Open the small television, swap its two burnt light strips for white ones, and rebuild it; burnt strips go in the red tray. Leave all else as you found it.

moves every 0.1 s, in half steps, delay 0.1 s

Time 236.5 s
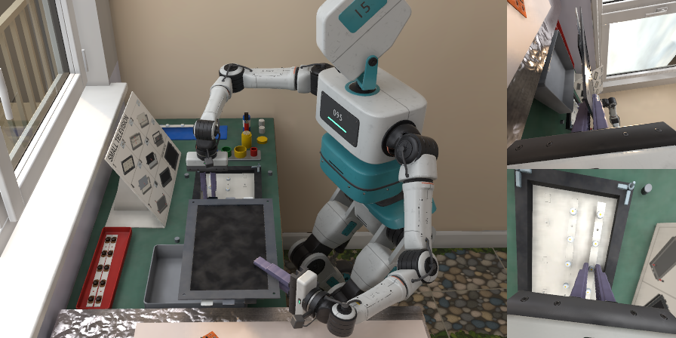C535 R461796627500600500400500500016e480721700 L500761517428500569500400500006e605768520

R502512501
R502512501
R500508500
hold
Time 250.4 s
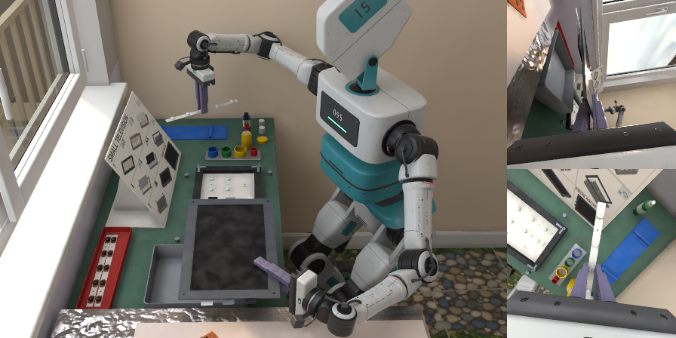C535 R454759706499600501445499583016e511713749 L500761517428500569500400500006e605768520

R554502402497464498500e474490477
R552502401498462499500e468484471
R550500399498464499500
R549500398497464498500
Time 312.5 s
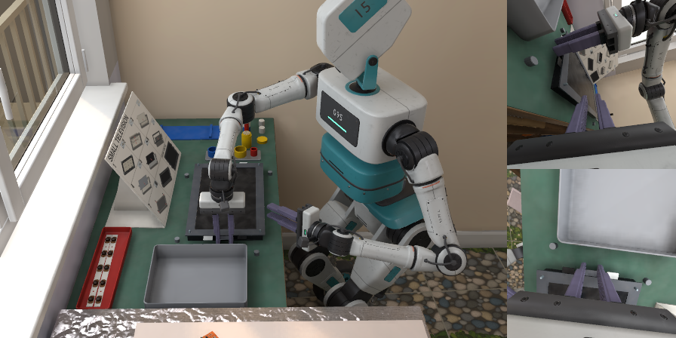C535 R476797576501600500400501501027e489722649 L510781594429512569500401517020e633781540

hold
hold
hold
hold
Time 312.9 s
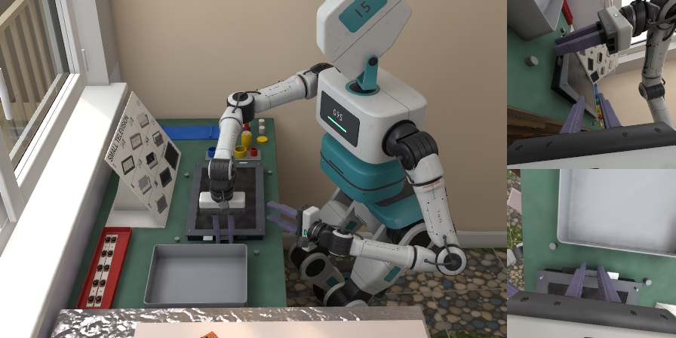C535 R476797576501600500400501501027e489722649 L510781594429512569500401517034e633781540

hold
R501500498
R501496498 L498500499498500499500
R501478498 L497500489488502493500
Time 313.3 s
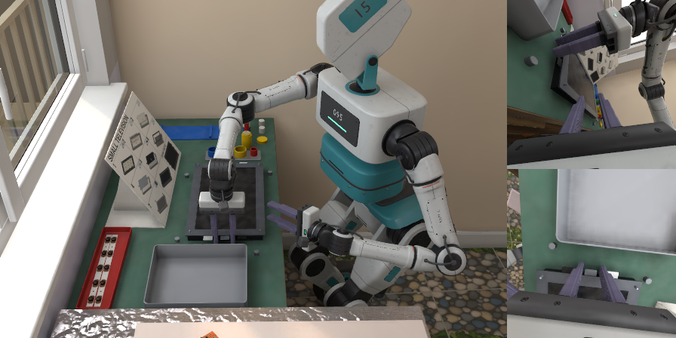C535 R476797576501600500400501503039e488722650 L510781594429512569500401517034e633781540

R499458502500498500500 L497498475479504485500
R493456519500486500500 L497500467473506479500
R484464537500472500500 L496500465471506478500
R473480559500464500500 L495500462469504478500
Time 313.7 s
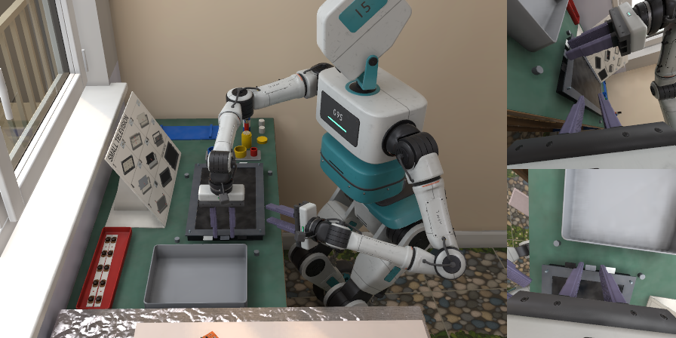C535 R475790577500600500400500498039e487718652 L509780589433529568491405531034e627775530

R468492574500462500500 L497502463469506478500
R464500581500462500500 L496502465469506478500
R464500581501464498500 L495502466469508478500
R464500581503464499500 L493504470470510479500
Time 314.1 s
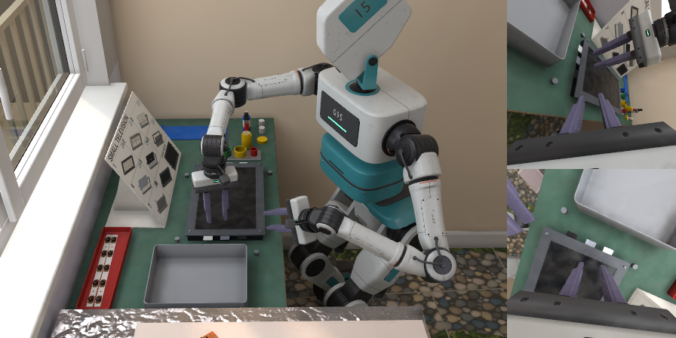C535 R470787591500600500404500473039e481717667 L509781582441552562479416550034e615767519

R464502581502462501500 L491506476470510479500
R464502581500462500500 L491510480470512479500
R466500582501464498500 L490510482469514481500
R464500581501464498500 L489512484469514481500
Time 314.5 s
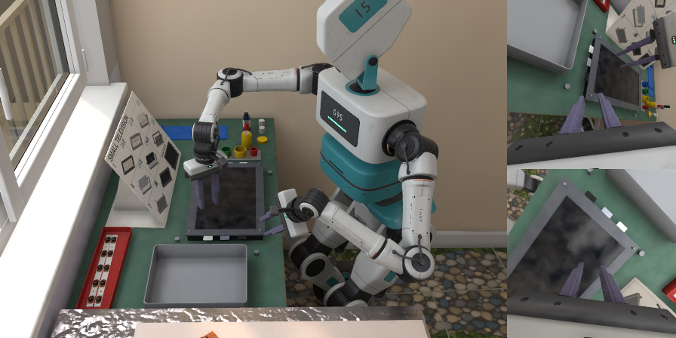C535 R461787611499600499417499444039e479717684 L507782575457576549472437572034e599762516

R465500579501464498500 L489512484469514481500
R465500579502464501500 L489510484471516482500
R464500581502462501500 L489510484471516482500
R464500581500462500500 L489510484469514481500
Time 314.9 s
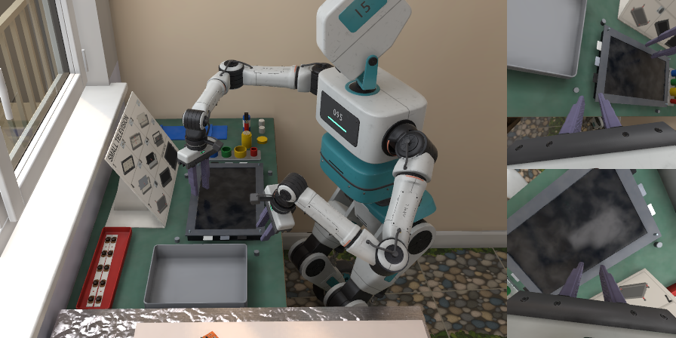C535 R453787629500600500436500423039e480717700 L504785572474590534474460588034e582756517

R464500581501464498500e513490555 L489508484469514481500e434454511
R464500581502464501500 L489508484471516482500e439434504
R465500579502462501500 L490512482471514482500e444434507
R466504578502462501500 L491526485476510485500e457456513
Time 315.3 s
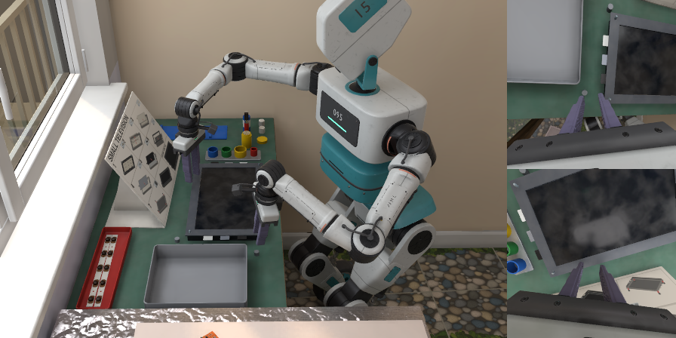C535 R445787648500600500461500408039e484716713 L501787568490599514481485597034e567745519

R467510572500464500500 L491540488483510489500e471484517
R477526552500464500500 L495530492490506494500
R487540529502468501500
R494530513502482501500
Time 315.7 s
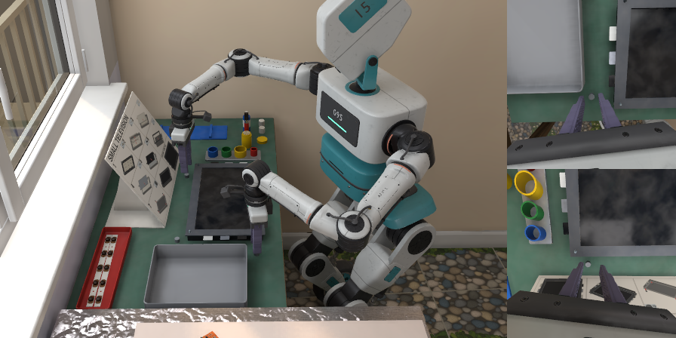C535 R439790663500600499488499401039e487717721 L500793565500600500487500599034e560740523

hold
hold
hold
R499510497500500500495 L502514501
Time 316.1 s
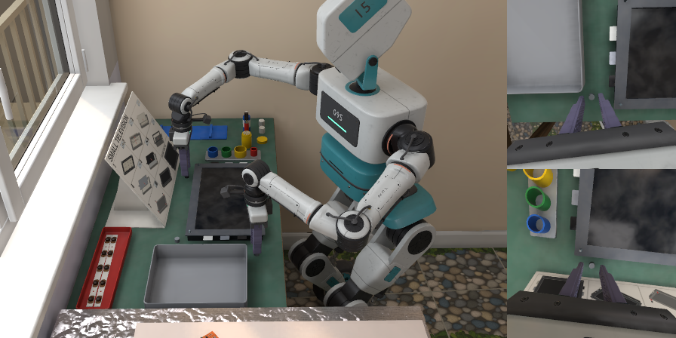C535 R439794664500600500496500400039e487718721 L500793565499600500487500599034e560740523

R499522497 L502526501503500499500
R501528498 L500530500
R500526500 L500528500500500500500
R500516500 L500516500
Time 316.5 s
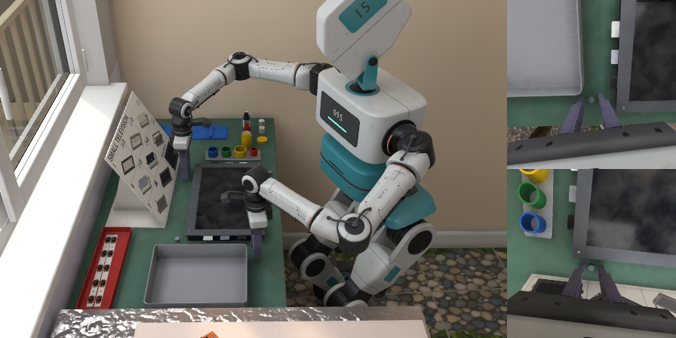C535 R439799664500600500496500400034e487720721 L500799565500600501487499599034e561742522

L500504500
hold
R500500500
hold
hold
R500500500500500500466 L500500500500500500466
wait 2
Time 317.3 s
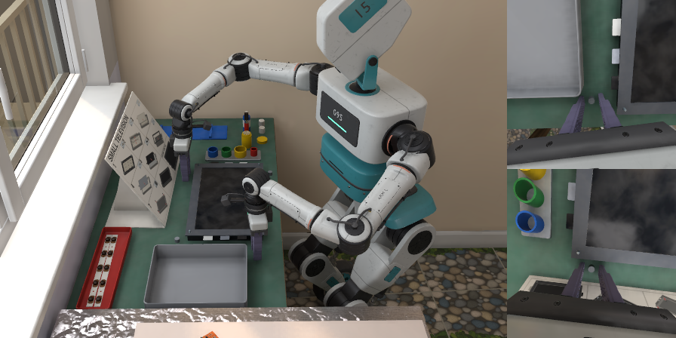C535 R438800664500600500496500400034e487721720 L500800565500600500487499599034e561743523

hold
hold
hold
R500490500 L500490500
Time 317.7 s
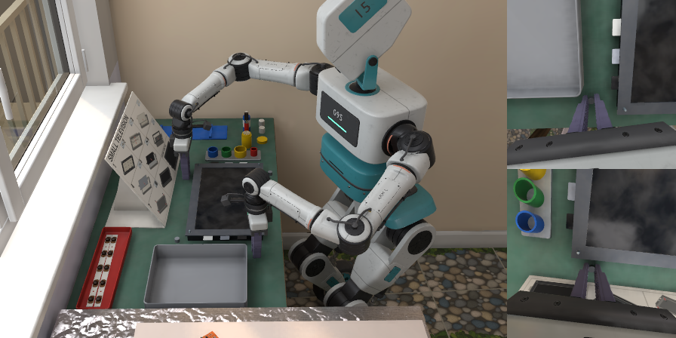C535 R438800664500600500496500400015e487721720 L500800565500600500487499599015e561743523

R500474500 L500474500
R509454505 L500456507e490472496
R521438515 L502444515e482456498
R534450528 L506450536e480454502
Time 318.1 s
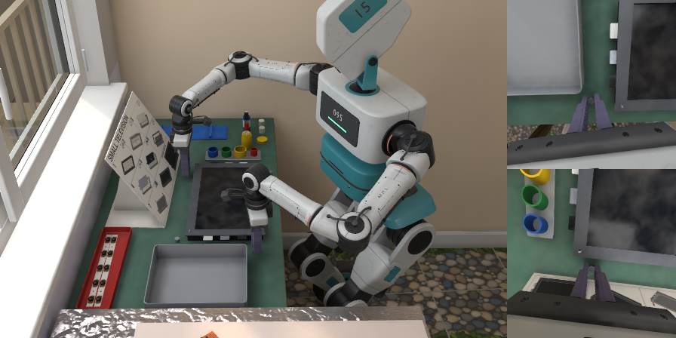C535 R439796664500600500497500400015e488719722 L500796566500600500487499599015e560739522

R549488539501500498500 L509472562e473464514
R543510534 L511494570e472486523
R521510515 L509510562
L506514539
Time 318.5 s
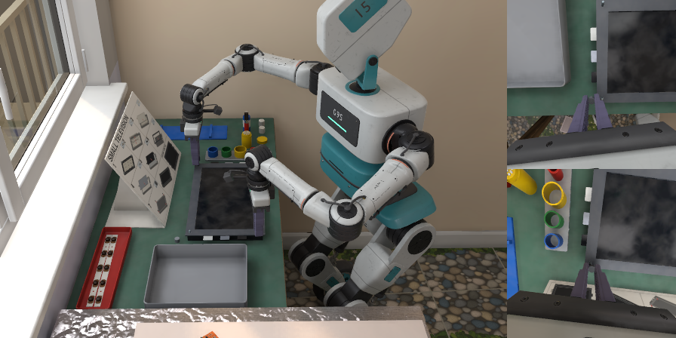C535 R448789671499600500496500400015e494717731 L502788578500600500487500599015e555732525

L502508515
hold
L500500500
hold
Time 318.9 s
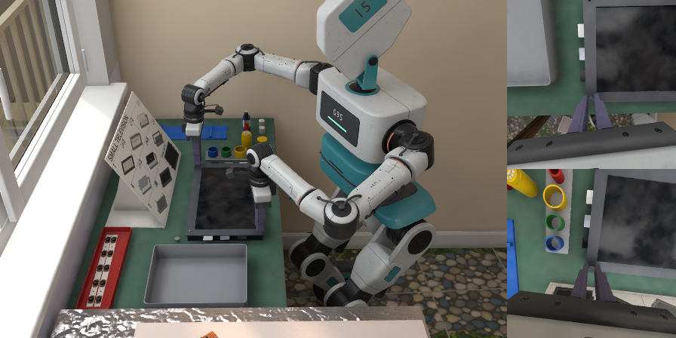C535 R449790672500600500496500400015e494717731 L503789583500600501487499599015e553733527

L500502500
R501504503 L500506500
R501508503 L501508498
R499510502 L501510498
R500512500 L500512500
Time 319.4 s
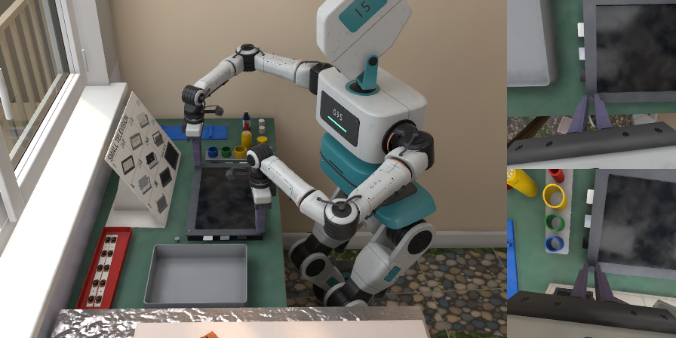C535 R449791672500600500497500400015e494717732 L503791583500600500487499599015e553734527

R500512500 L500512500
R500510500 L500510500
hold
hold
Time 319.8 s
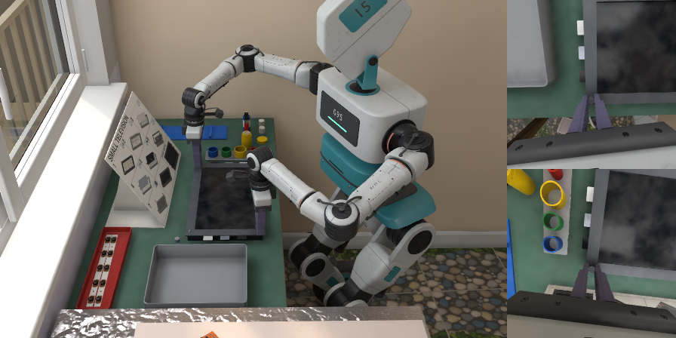C535 R449793672500600500496500400015e494718732 L503793583500600500487500599015e553735527

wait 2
R500506500 L500506500
R500510500 L500510500
R499514502 L500514500
R499516502 L500518500
R501516503 L500516500499500497500
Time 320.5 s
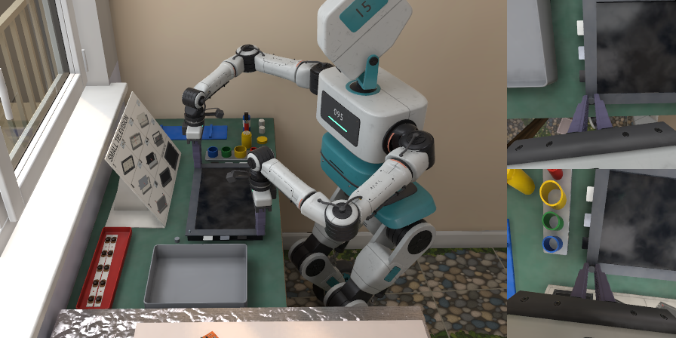C535 R449793672499600500496500400015e494718732 L503793583499600500487499599015e553735527

R501514503
R501506503 L501506498
R501498503 L501498498
R501496503 L501496498
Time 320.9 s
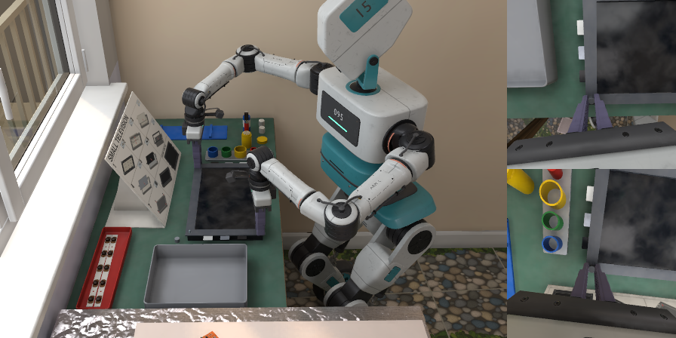C535 R449793672499600500497500400015e494718732 L503793583500600500487500599015e553735528

hold
hold
R501496503500500500519 L500496500500500500519
hold
hold
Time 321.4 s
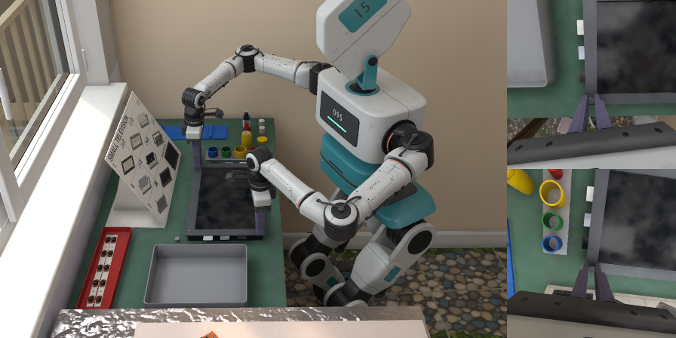C535 R449793672500600500497500400017e494718732 L503793583500600500487500599015e553735527

hold
hold
hold
R500492500 L500492500
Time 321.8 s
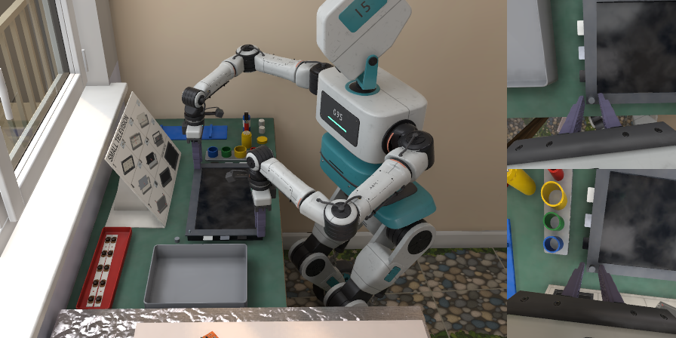C535 R449792672500600500497500400034e494718732 L503792583500600500487500599034e553735527

R500476500 L500478500
R520472498501500498500 L479472499500500504500
R556482497501498494500 L444480496498500511500
R586492494501494491500 L414490494497500517500
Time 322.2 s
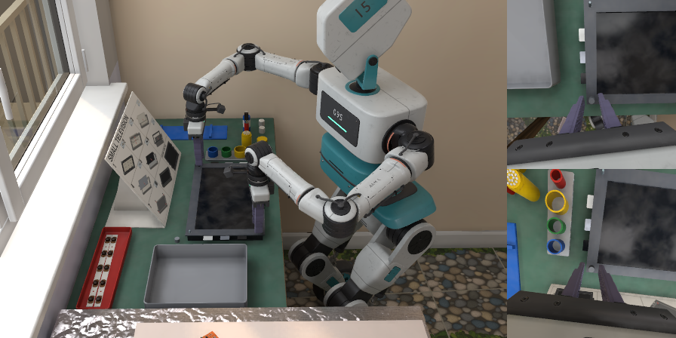C535 R452788672501600500497500400034e494717733 L499788582498600500487500599034e552732528

R602496495500494488500 L399496496497500520500
R609500495500494488500 L393500495496500521500
R609502495500494488500 L389500493496500521500
R609500495501494487500e513496517 L387500493496498521500
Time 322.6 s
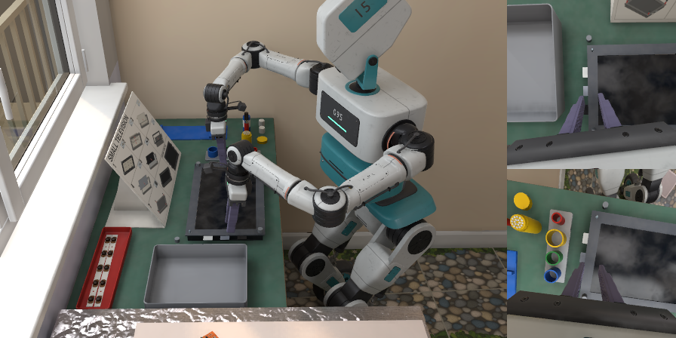C535 R472787670507600501501501400034e499717738 L480787582486599498487500599034e546730535

R609500495501494487500e510496514 L387498493496498521500
R609500495500494486500e509500512 L389498493495500523500
R609500495500496486500e507502507 L389498493497500524500
R599512496500496488500 L400510495497500524500
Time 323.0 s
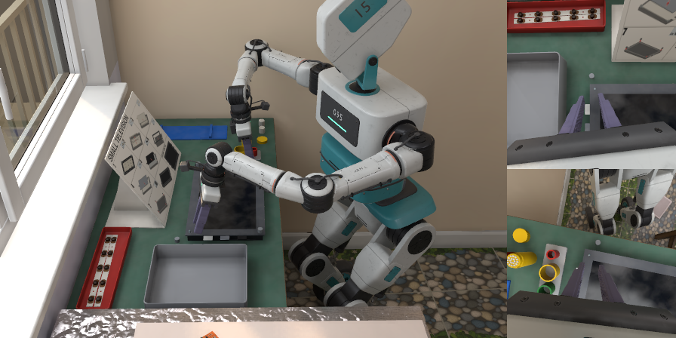C535 R499787669517599501506500400034e502717741 L452787581470595496486500599034e539727546

R580534496500494488500 L420532496495500523500
R552536497500494488500 L450538497496500518500
R520518498 L478520498
hold
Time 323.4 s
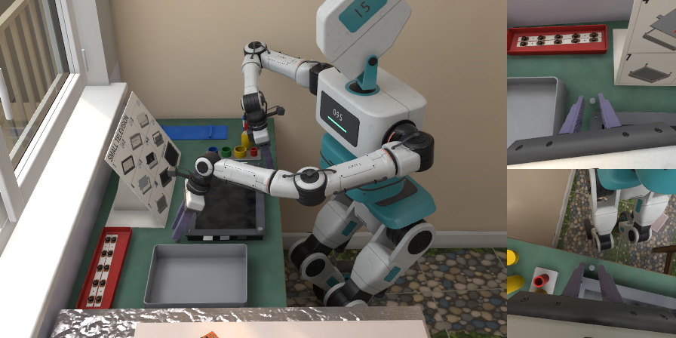C535 R513793668524597503510500400034e501719741 L438792580458590493486500599034e536729556

R500500500
hold
R500508500 L499510502502500501500
R499520497 L499522502
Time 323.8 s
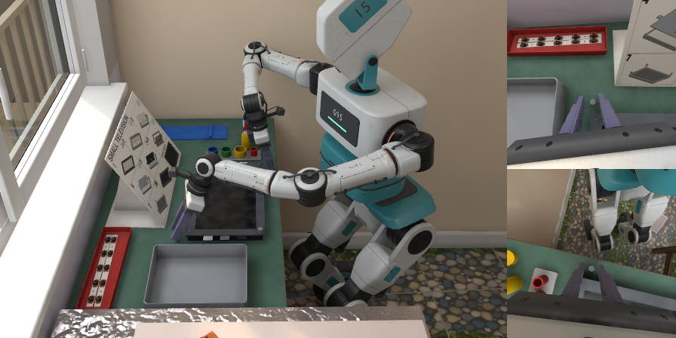C535 R514793668524597502510500400034e501719741 L438792580457590494486500599034e536730556

R498528496 L499530502
R498530499 L499528502
R500522500 L500522500
R500510500
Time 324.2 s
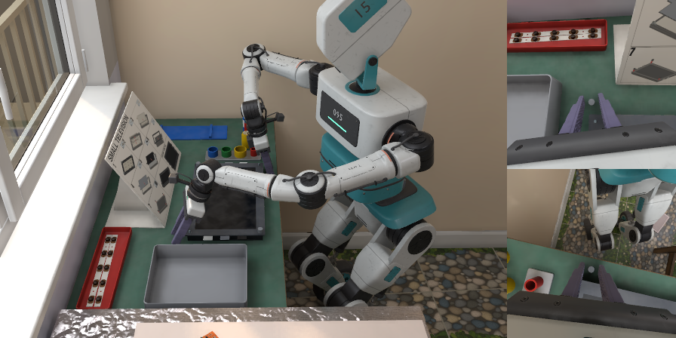C535 R513799667524597503510500400034e501721740 L437798580457590494486500599034e536733556

hold
hold
R500502500500502500466 L500502500500498500466
hold
R500502500500500500500
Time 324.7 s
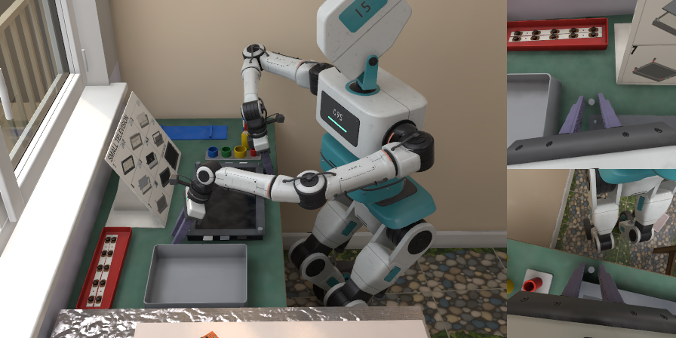C535 R513799667524597502509500400034e501721740 L437799580456590494485500599034e537733557

hold
hold
hold
R500492500 L500492500
R500476500 L500476500
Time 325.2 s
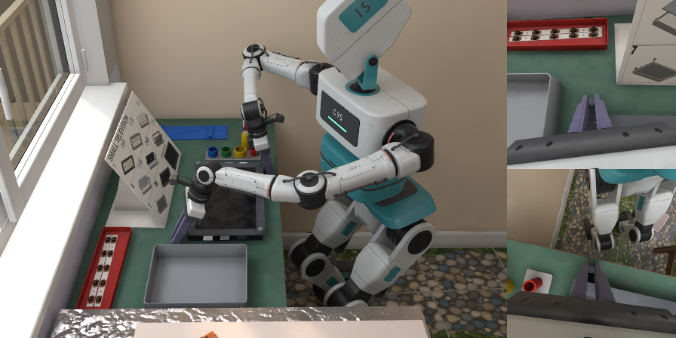C535 R513799667524597502509500400015e501721740 L437799580456590494485500599015e536733557

R493456503 L504454500
R483440508 L517438503
R466452517 L532450508
R450488523 L551488513e521510454
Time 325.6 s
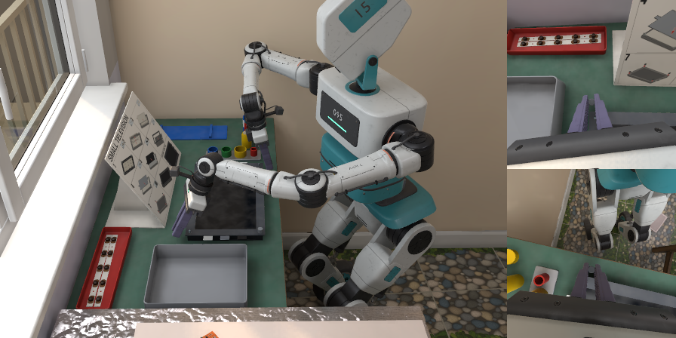C535 R512790668524597502509500400015e502718741 L439790581456590494485500599015e537729553

R455508519 L545510511
R478506510 L520508505
hold
hold
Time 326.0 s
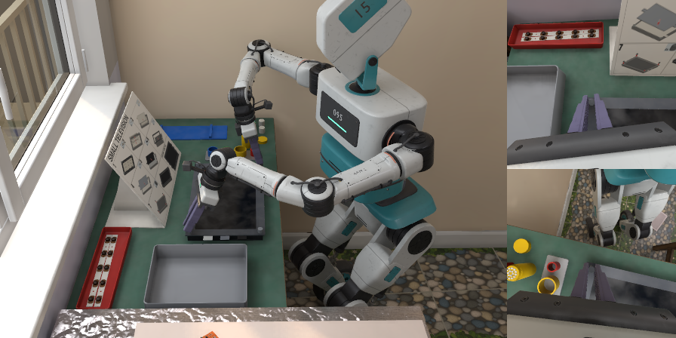C535 R504789672525597502509500400015e504718744 L447788582456590494485500599015e540731546

hold
R501504498 L502502501500502500500
R501506498 L502506501
R500508500 L500510500
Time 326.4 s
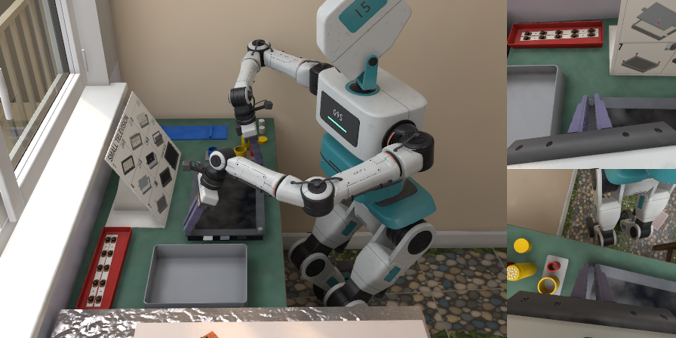C535 R504789672524597502509500400015e504718743 L447789582457590494485500599015e540731546

R500512500 L498512499
R500514500 L500512500
R500512500 L502512501
hold
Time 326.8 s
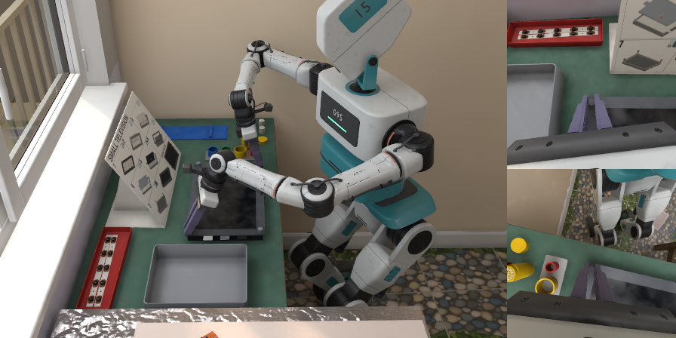C535 R504792672524597502509500400015e504719743 L447791582456590494486500599015e540732546

R500504500
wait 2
R500508500 L500508500
R500512500 L499512502
R503516499 L497516501
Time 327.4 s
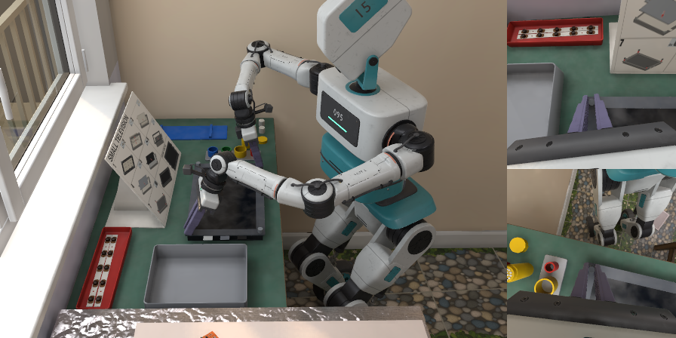C535 R504792672524597502509500400015e504719743 L447792582456590494486500599015e540732546

R503518499 L497518501
L497518501
hold
R503508499 L500508500
R501500498 L502500501
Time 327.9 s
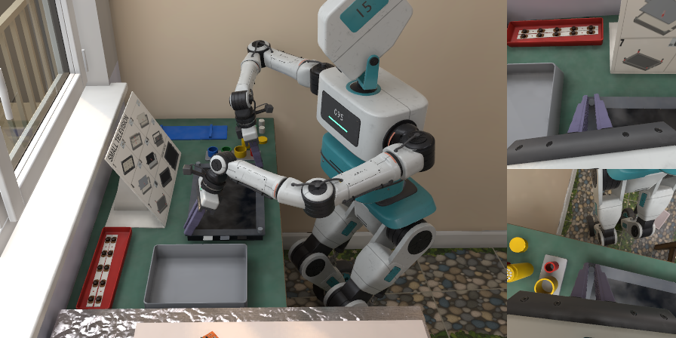C535 R504792672523597502509500400015e504719743 L447792582456590494486500599015e540732547

R500498500 L502498501
R500498500
hold
hold
R502488501
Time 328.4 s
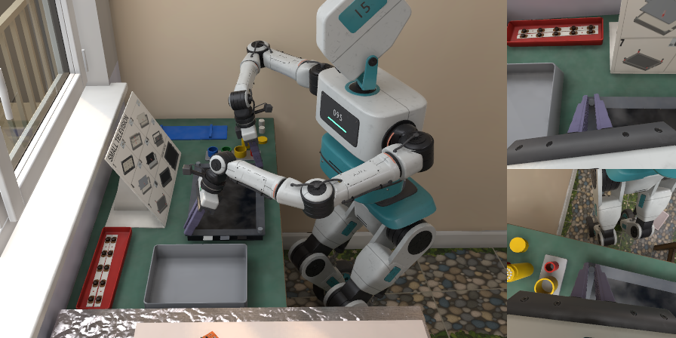C535 R503792672524597502509500400015e504719743 L447792582456590494486500599015e540732546

R502480501
R500486500
hold
hold
